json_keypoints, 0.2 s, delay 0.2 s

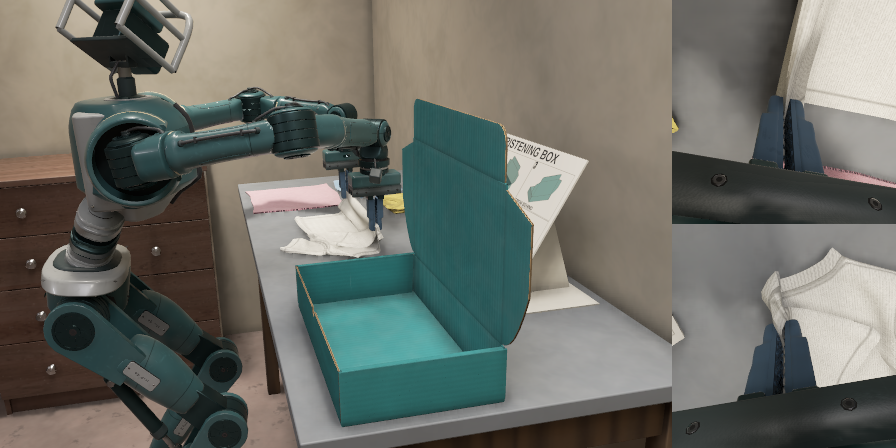R 540 -116 61, -1 0 -100, -100 -1 1, 4. L 539 179 63, 1 0 -100, -100 -1 -1, 4. Base. Camera 187 -1486 497, 18 94 -29, 98 -20 -4
{"right": {"points": [541.3, -116.6, 180.8, 552.5, -116.2, 60.7, 528.2, -116.5, 60.9]}, "left": {"points": [538.2, 179.6, 182.7, 527.1, 179.0, 62.6, 550.9, 179.3, 62.8]}, "base": [0.0, 0.0, 0.000]}

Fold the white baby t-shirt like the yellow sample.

{"right": {"points": [574.5, -116.4, 152.0, 586.7, -116.0, 31.9, 561.3, -116.2, 32.0]}, "left": {"points": [571.4, 178.1, 154.7, 562.6, 178.9, 34.6, 582.6, 179.0, 34.8]}, "base": [-0.1, -0.1, 0.000]}
